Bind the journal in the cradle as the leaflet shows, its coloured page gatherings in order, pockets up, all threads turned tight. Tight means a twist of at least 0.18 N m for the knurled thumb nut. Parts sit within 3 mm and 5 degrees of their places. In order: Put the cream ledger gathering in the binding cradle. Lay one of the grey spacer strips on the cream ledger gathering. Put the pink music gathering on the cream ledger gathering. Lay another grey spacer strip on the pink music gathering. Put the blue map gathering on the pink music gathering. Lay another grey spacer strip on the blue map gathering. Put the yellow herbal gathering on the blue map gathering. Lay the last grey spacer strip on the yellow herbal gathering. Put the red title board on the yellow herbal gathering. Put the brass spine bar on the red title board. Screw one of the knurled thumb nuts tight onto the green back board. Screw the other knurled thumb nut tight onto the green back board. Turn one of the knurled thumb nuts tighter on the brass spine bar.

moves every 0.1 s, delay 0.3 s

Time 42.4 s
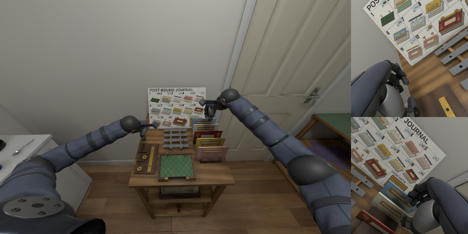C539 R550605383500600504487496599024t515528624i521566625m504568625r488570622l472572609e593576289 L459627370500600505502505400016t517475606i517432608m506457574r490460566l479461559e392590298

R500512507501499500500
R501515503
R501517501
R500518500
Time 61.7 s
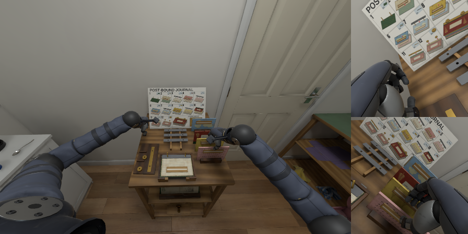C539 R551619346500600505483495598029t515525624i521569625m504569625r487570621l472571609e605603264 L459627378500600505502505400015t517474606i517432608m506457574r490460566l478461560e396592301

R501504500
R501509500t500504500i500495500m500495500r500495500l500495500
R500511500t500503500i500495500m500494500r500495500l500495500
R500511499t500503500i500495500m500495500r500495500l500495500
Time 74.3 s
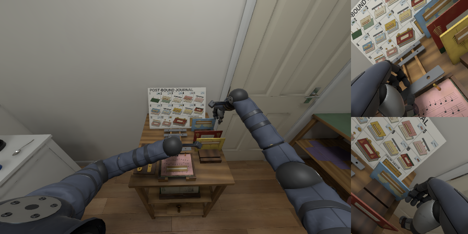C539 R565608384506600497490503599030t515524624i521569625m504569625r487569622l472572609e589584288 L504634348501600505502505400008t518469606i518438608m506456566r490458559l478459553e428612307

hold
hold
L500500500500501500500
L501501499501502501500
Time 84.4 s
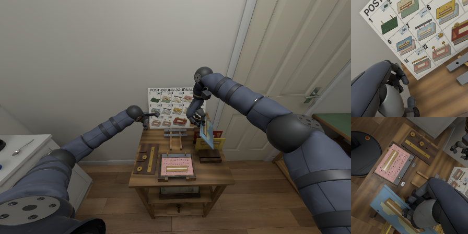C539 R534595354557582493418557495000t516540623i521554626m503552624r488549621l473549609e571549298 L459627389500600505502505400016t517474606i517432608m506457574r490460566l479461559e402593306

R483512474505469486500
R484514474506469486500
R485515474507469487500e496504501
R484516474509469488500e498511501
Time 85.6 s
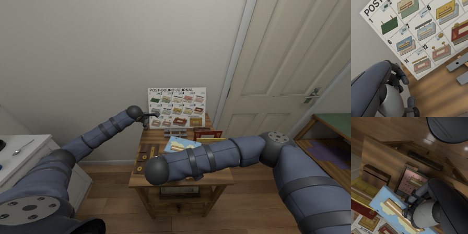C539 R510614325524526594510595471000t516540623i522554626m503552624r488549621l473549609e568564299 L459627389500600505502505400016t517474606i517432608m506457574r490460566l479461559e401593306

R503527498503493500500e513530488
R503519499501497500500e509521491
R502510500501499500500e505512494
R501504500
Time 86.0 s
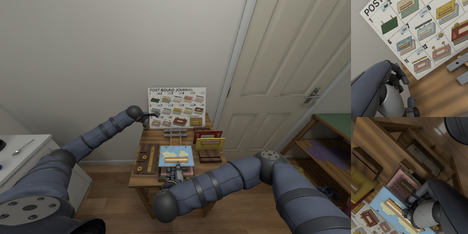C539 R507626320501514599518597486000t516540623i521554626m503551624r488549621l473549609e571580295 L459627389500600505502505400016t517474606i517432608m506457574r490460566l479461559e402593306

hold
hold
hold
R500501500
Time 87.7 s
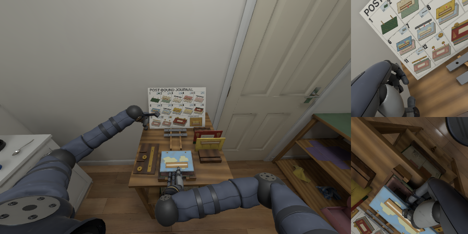C539 R507636321503514599519597486000t516540623i521554626m503552624r488549621l473549609e574597286 L459627389500600505502505400016t517474606i517432608m506457574r490460566l479461559e401593306

R500500500499500499500 L508501500
R500500500497500499500 L517503500
R500501500495500500500 L531506501
R501501500494500500500 L543509502
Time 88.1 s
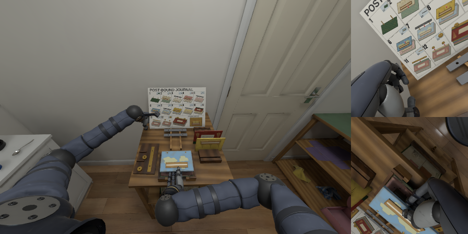C539 R507636320503514599519597486000t515539624i520553626m503552624r487550622l473549609e574598286 L459627389500600505502505400016t517474606i517432608m506457574r490460566l479461559e402593306

R501501501493500500500 L550510502
R501501501494500500500r501495498 L552510501e540510516
R500500501495500500500 L553510501500500500500
R500500500497500500500 L550511501
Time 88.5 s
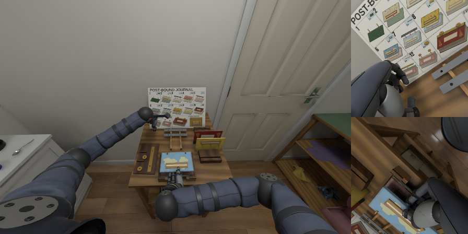C539 R507637320503522598520595478000t515539624i520553626m503552624r487550622l473549609e574597286 L474630390500600505502505400016t517474606i517432608m506457574r490460566l479461559e411598311

L542514501
L532515501
L519518500
L507519500
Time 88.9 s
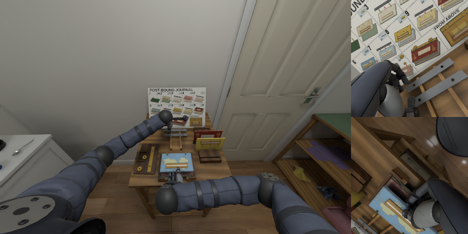C539 R507637321503528596520594472000t515539624i520553626m503551624r487549622l473549609e574597286 L496636390500600505502505400016t517474606i517432608m506457574r490460566l479461559e430602317

L501516500
L499510499
L500504499
hold
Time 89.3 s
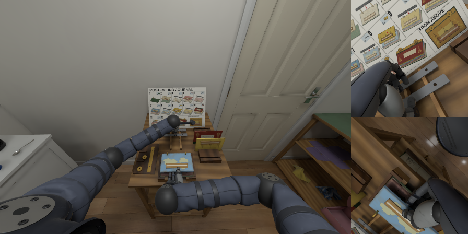C539 R507637321503528596520594472000t515539624i520553626m503551624r487549622l473549609e574597286 L503643391500600505502505400016t517474606i517432608m506457574r490460566l479461559e438605317

hold
hold
R500499500499500500500t500519492i499485493m501496498r500498499 L499501500
Rt499500500i500499500m500499500r500499500 L499503500
R500498499t500499500i500502500m500502500r500502500l500502500 L499506500
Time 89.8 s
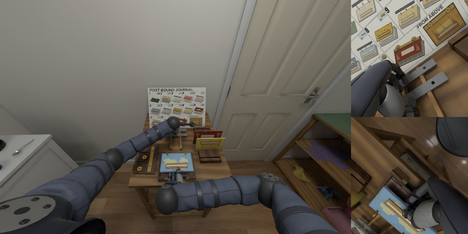C539 R507637321503528596520594472000t515539624i520553626m503551624r487549622l473549609e574597286 L503645391500600505502505400016t517474606i517432608m506457574r490460566l479461559e438606316

R500498498t500498500i501503500m500503500r500503500l500503500 L500508500
R500497497500501501500t500497499i500503499m500504499r500505500l500505500 L500509500
R500497495501501503500t500495500i500507500m500506500r500510500l499509500 L500509499
R500499493501501506500t500497500i501506499m500506501l500510500 L501508499
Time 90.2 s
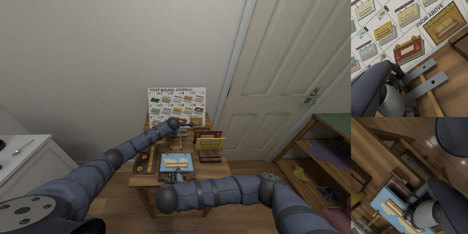C539 R507637321503529596520594471002t515537624i520555627m503552625r487549622l473549609e575597286 L503647391500600505502505400016t517474606i517432608m506457574r490460566l479461559e438607316

R501499490500502508500i501504499r500507500 L501507500
R501499488500503510500i501500500m501502501l500505500 L500504500
R501499487501503512500i500499500 L500502500
R500500488501503510500i500498500 L500501500
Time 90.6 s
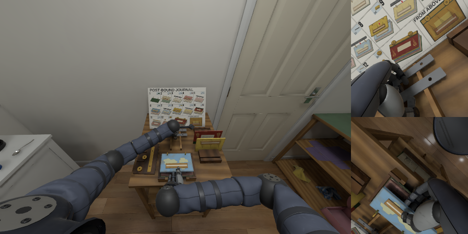C539 R507636319502528596515595472012t515533624i520562626m503559625r487558622l472558609e576598285 L503651391500600505502505400016t517474606i517432608m506457574r490460566l479461559e439608315

R500500492500502506500
R500500496500501503500
hold
hold
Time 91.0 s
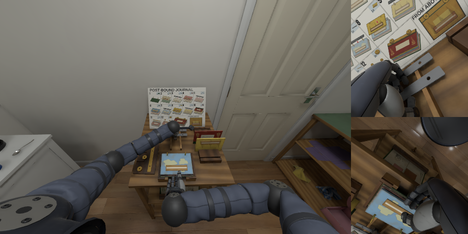C539 R507636313502528596499596472013t515533624i521562625m504561626r487561622l472563609e580601282 L503652391500600505502505400016t517474606i517432608m506457574r490460566l479461559e439608315

R503497502499504502500t500495501i500505500m500505500r500505500l500505500 Lt501496500i501504500
R506492503498511506500t500491501i500508500m500508500r500508500l500509500 Lt501495500i501505500
R511485505497520510500
R517480508496527514500t500495500 Li500505500
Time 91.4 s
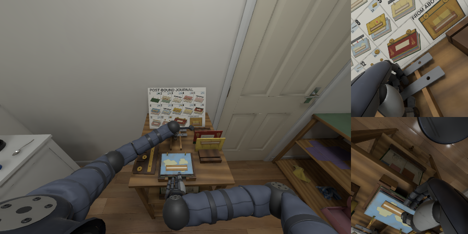C539 R508636312503528596496596472013t515533624i521561625m504561626r487562622l472563609e581602281 L503652391500600505502505400016t517474606i517432608m506457574r490460566l479461559e439608314

R521477511497532516500i500502500 Li500505500
R525475513498534516500e501501498 Lt500502499i500501499
R527474513499535516500e508485508 Lt500500498i501502498m500500497r500500498l500500498
R527474514499535516500e516471516 Li500501499r500500497
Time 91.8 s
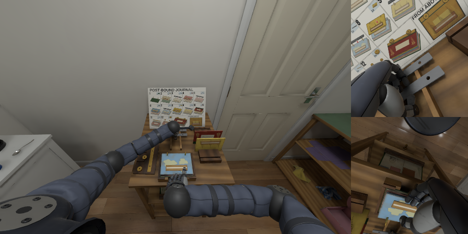C539 R513630315524535591474592472029t515525625i521568625m504569626r487569622l472572609e581604279 L503652391500600505502505400009t518470607i518436608m506457574r490460566l479461559e439608315

R527477517500534517500e521465515 L500499500t500497499i500503499m500500497l501500497
R527480521501534518500e525463511 L500496500t500497500m500500497r500500497
R526484524503534518500e527464507 L501490500m500500497r500500497l501499498
R525488527504534518500e522478500 L501486497i501504499m500500497l500499498e496494504
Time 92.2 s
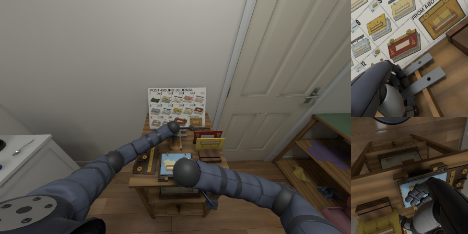C539 R526620320557547567442581492030t515524625i521569625m504569626r487569622l472572609e584599282 L503652391500600505502505400009t518471606i518438607m506456572r490460564l479461558e439608315

R526489528505533519500e516496493 L500482490m500500497r500499498
R526490528505533519500e512504491 L500481481
R526491527505533519500 L501483469
R525491526506532520500 L501485461
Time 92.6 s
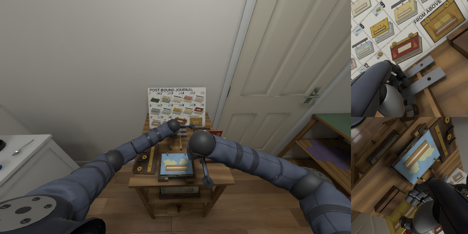C539 R538613329569563536427562530030t515524625i521569625m504569626r487569622l472572609e595585284 L503648390500600505502505400009t518470607i518438608m506456568r490460561l479460555e438607315

R523494523506531521500 L501486457
R520496521506530522500 L501487456
R518498518506529523500 L501488457
R517499516507529523500 L501489459e494504494
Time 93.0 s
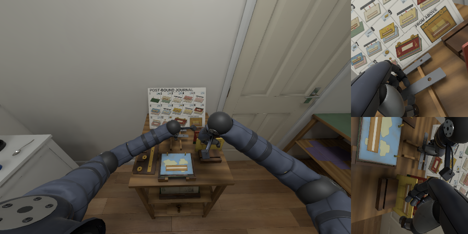C539 R549610340557581508438537569030t515524625i521569625m504569626r487569622l472572609e599588280 L504641378500600505502505400008t518470607i518438608m506456566r491459560l479460554e433608313

R516499516507528522500 L501492462499501500500
R515499514507526521500 L501496467
R512500510505520516500 L500499477
R508500507503512510500 L500500486
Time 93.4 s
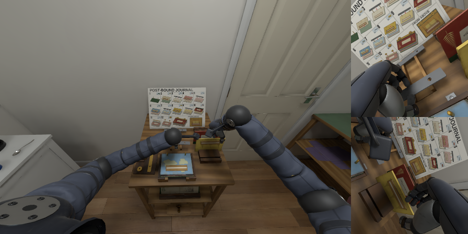C539 R556609348526596497467512594030t515524625i521569625m504569626r487569622l472572609e601594275 L504635359500600506502506400008t518470607i518438608m506456566r491459560l479460554e429611309

R503500504502506504500 L500500493
R500500501 L501500498
R499500499500500500500
hold
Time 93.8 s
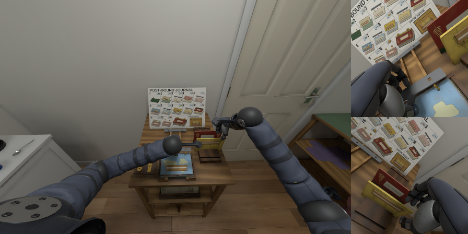C539 R560609353501600500496500600030t515524625i521569625m504569626r487569622l472572609e602599271 L504634348500600505501505400008t518470607i518438608m506456566r491459560l479460554e428613307

R500500500 L500500500
L500500499500500499500
L499501498500500498500
L499503498499500497500
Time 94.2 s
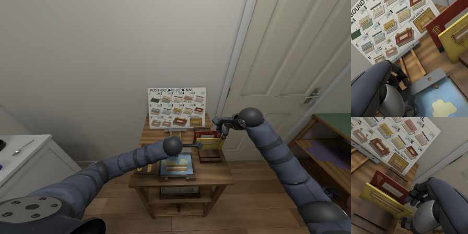C539 R561609353500600500498500600030t515524625i521569625m504569626r487569622l472572609e602600271 L504634348500600505501505400008t518470607i518438608m506456566r491459560l479460554e429613307

L500504497499500496500
L500504497500500496500
L500504498
L500505499
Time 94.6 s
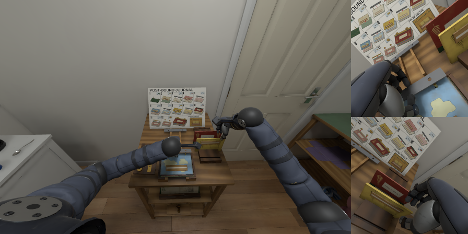C539 R561609353500600500498500600030t515524625i521569625m504569626r487569622l472572609e602599271 L504635347504600504502504400008t518470607i518438608m506456566r491459560l479460554e428613306

L500506500
L500506500
L500507500
L500509500
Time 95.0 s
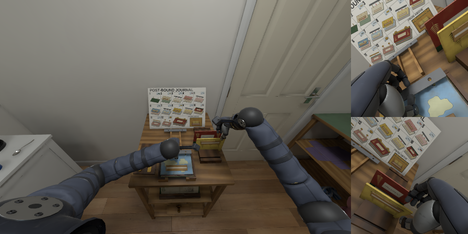C539 R561609353500600500498500600030t515524625i521569625m504569626r487569622l472572609e602599271 L505637346507600504502504400008t518470607i518438608m506456566r491459560l479460554e426614304

L500511500
L500509500
L500506499
L500503500
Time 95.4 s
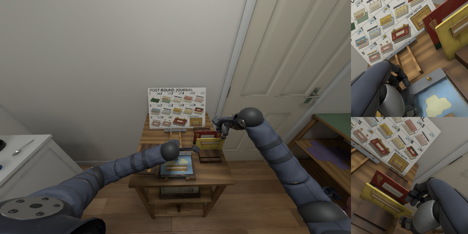C539 R561609353500600500498500600030t515524625i521569625m504569626r487569622l472572609e602599271 L505641346507600504502504400008t518470607i518438608m506456566r491459560l479460554e425615303

hold
hold
hold
Lt500499499i500502499
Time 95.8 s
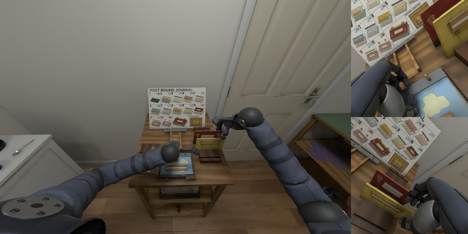C539 R561609353500600500498500600030t515524625i521569625m504569626r487569622l472572609e602599271 L505643346506600504502504400008t518470607i518438608m506456566r491459560l479460554e425616301

Lt501500500i500501500
Lt500502500i500498500
Lt500503500i500497500
Lt499505500i499494500m500500501r500500501l500500501
Lt499503500m500500504r500500502l500500502
Lm500500506r499500503
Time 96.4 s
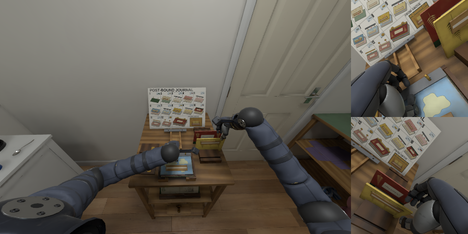C539 R561609353500600500498500600030t515524625i521569625m504569626r487569622l472572609e602599271 L505643346506600504502504400009t518471607i518438608m506456566r491459560l479460554e425616301

Lm500500506r499500503l500500502
hold
L500499499m500500502r500500502l500500502
L500497499r500500502
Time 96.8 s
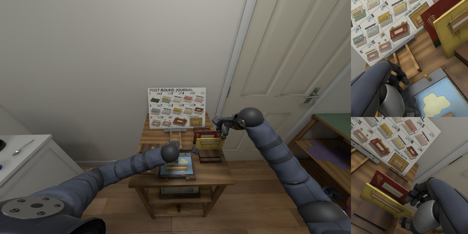C539 R561609353500600500498500600030t515524625i521569625m504569626r487569622l472572609e602599271 L505643346506600504502504400016t517475607i517432608m506457570r490459562l479460556e425616301

L500493500m500500501
L499486501l500501501e500495507
L498479501r500501501e501493510
R499500500 L492474504e498491510
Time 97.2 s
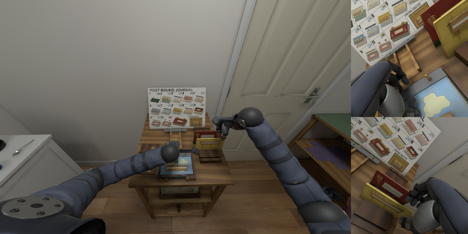C539 R561609353500600500498500600030t515524625i521569625m504569626r487569622l472572609e602599271 L504643346506600504502504400016t517475607i517432608m506457574r490459564l478460558e425616301

R497501501500499500500 L483472510l501500501e490487509
R493503505501497500500 L473477520500500501500e481483507
R486505510502494500500 L466485530500500502500l501500500
R482509513503492500500 L463493538500499502500
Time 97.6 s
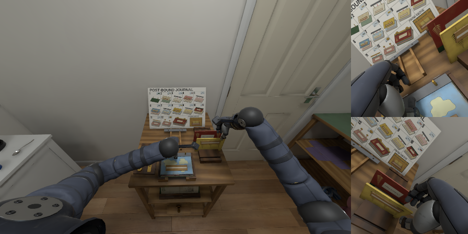C539 R560609353500600500498500600030t515524625i521569625m504569626r487569622l472572609e601599271 L503634347507600504502504400016t517475607i517432608m506457574r490460566l478461559e425613305

R481512514503492500500 L464498542
R486514511502494500500 L466500544500500501500
R492516506502497500500 L467500545501500502500
R497515502501499500500 L467500545
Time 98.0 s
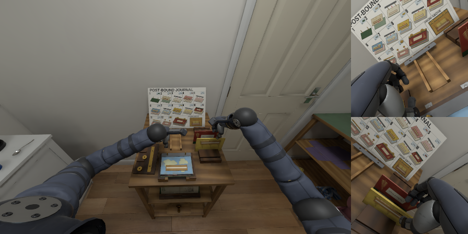C539 R555611357500600503489497599030t515524625i521569625m504569626r487569622l472572609e599600273 L489627360504600504502504400016t517475607i517432608m506457574r490460566l479461560e415605307

R499510500 L467500545501500501500e492486505
R500505500 L468500544501500502500e496487507
L469501541e500490508
L475501534e502493507
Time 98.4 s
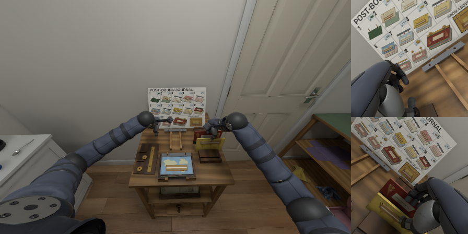C539 R551618361500600505484495599030t515524625i521569625m504569626r487569622l472572609e596602272 L474627379502600504502504400016t517475607i517432608m506457574r490460566l479461560e409600308

L483500524501499501500
L491500513
L497500504
hold
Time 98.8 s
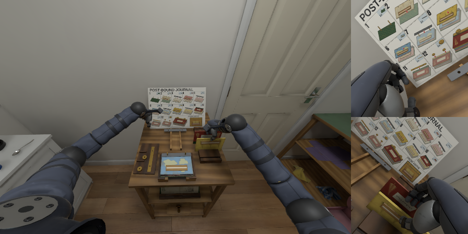C539 R551619361500600505484495599030t515524625i521569625m504569626r487569622l472572609e596603272 L461627397501600504502504400016t517475607i517432608m506457574r490460566l479461560e408595311

hold
hold
R500503500t500506500i500496500m500494500r500494500l500495500
R501505500500499500500
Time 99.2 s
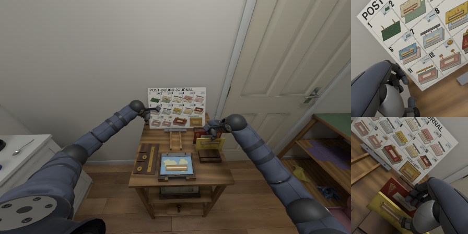C539 R551619361500600505484495599030t515524625i521569625m504569626r487569622l472572609e596603272 L458627401500600505503505400016t517475607i517432608m506457574r490460566l479461560e409594312

R501508500t500506500i500495500m500494500r500494500l500495500
R501511500t500505500i500495500m500494500r500494500l501495500
R500512500t500504500i500495500m500494500r500494500l501495500
R500511499t500505500i500495500m500494500r500494500l500495500
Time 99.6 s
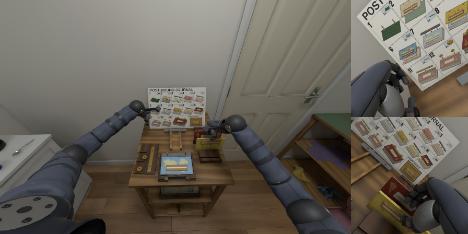C539 R551620361500600505483495598021t515529625i521566625m504564626r487564622l472568609e596603272 L458627401500600505503505400016t517475607i517432608m506457574r490460566l479461560e409594312

R500508499t500505500i500495500m500494500r500494500l500495500
R500504500t500505500i500495500m500494500r500494500l500495500
Rt500505500i500495500m500494500r501494499l500495500
Rt500501500i500495500m500498499l500495500
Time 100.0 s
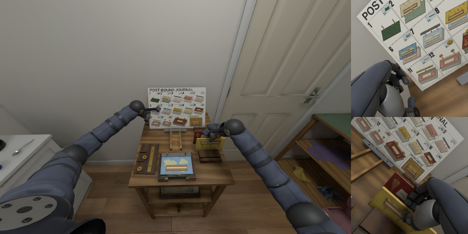C539 R551626360500600505483495598009t515534625i521560625m504557626r487557622l472562609e596605270 L458627401500600505503505400016t517475607i517432608m506457574r490460566l479461560e409594312

Ri500494500l500495500
Rt501511496i500496498m500496498r500496500l500493500
R500500500t503527489i499489495m501492497
R500499500t505540479i499482490m501488495
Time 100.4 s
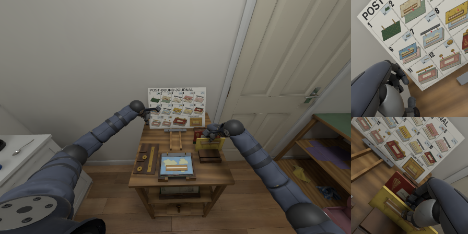C539 R551626361500600505483495598003t515536625i521555626m504553626r488551621l472555609e596606270 L458627401500600505503505400016t517475607i517432608m506457574r490460566l479461560e409594312

R500494500t505541476i498479489m501487493r501493497
R500489500t505539477r502492496
R500481500499497500500
R500474500497493500500
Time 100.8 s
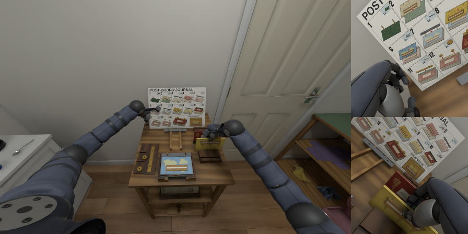C539 R551626361500600505483495598000t516540624i517554625m505552626r487550623l472549609e596605270 L458627401500600505503505400016t517475607i517432608m506457574r490460566l479461560e409594312

R500468500494484499500
R498466499491476498500
R494472495489471497500t501538478i497478489r500496497
R488482491487469495500
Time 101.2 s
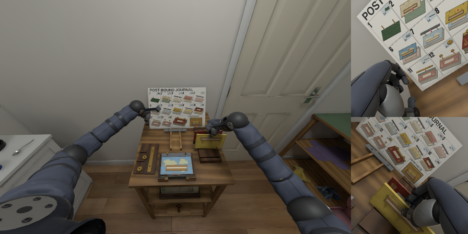C539 R551617361500600502474498597000t519540624i523555625m505551626r488548621l472549609e596602273 L458627401500600505503505400016t517475607i517432608m506457574r490460566l479461560e409594312

R483491486487469493500
R480496483488468492500e487473519
R480496483489468490500t500537478i499476488m500489494r500499500e490465518
R481492484491469489500e490459518
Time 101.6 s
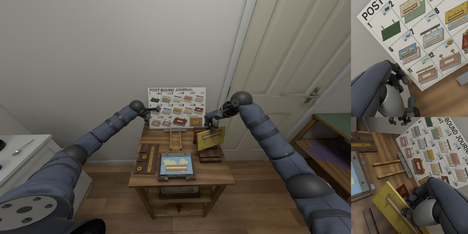C539 R548606357509599486436517575000t519541624i520555625m505551625r488546620l472549609e595589283 L458627401500600505503505400016t517475607i517432608m506457574r490460566l479461560e409594312

R482489485492469488500e486457517
R483488485493469487500t499537478r501497499e481458516
R482490485495470486500e479464512
R482494484496470486500e477470510
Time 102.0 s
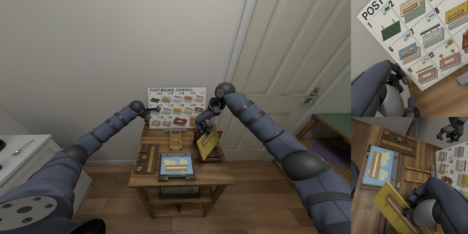C539 R540604350533592481413538533000t518541624i521555625m502550625r488546620l472549609e590574291 L458627401500600505503505400016t517475607i517432608m506457574r490460566l479461560e409594312

R482498483498469485500e479474507
R482502482500469485500t498537478e480472505
R482506482502469486500e483474503
R483509482504469486500
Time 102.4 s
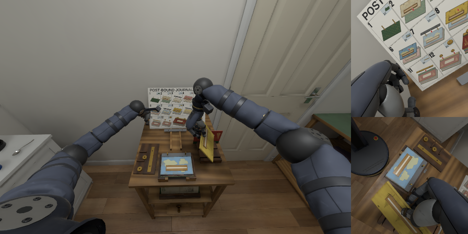C539 R533600343558581496419558489000t518541624i521555625m502550625r488546621l472549609e581558296 L458627401500600505503505400016t517475607i517432608m506457574r490460566l479461560e409594312

R484513481505469486500
R484515481507469487500t497537478e489503502
R485520481508469489500e492512502
R485524481509470490500e495527501 Le500499500
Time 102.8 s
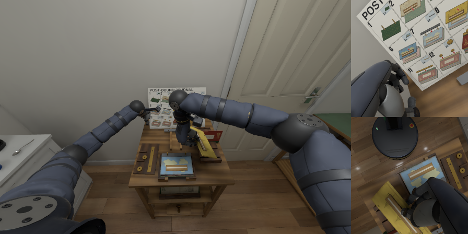C539 R526603337569565531448575458000t518541624i521555625m502550625r488546621l472549609e573548298 L458627401500600505503505400016t517475607i517432608m506457574r490460566l479461560e409594312

R485527481511470491500e497538500
R486528482512470492500t496537479m503489494e499540498
R487527483512471493500e503541495
R488526484512472495500e507541492 L500499500
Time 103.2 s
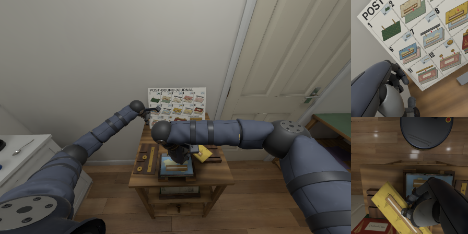C539 R519611330555548569484587453000t518541624i521555625m502550625r488546621l472549609e569554299 L458627401500600505503505400016t517475607i517432608m506457574r490460566l479461560e409594312

R489525485512474497500e510539489
R490523487512476498500e512537487
R493517491509482498500t495537478r501496498e511529488
R495511494506488499500e508520491
